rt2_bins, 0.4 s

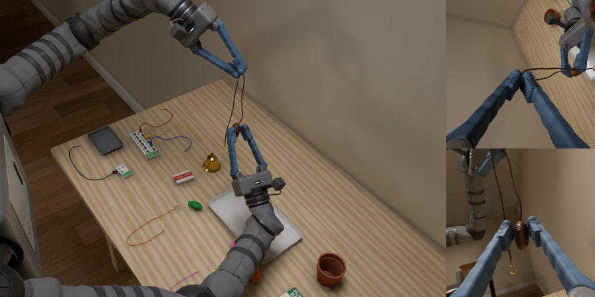R 620 99 1093, 0 78 62, 99 10 -13, 22. L 616 117 1273, 56 -58 -60, -48 36 -80, 0. Camera 231 -620 1830, 31 64 -70, 92 -39 5

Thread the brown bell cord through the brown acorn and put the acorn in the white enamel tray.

0 128 128 128 128 128 128 252 128 128 126 128 128 128 255
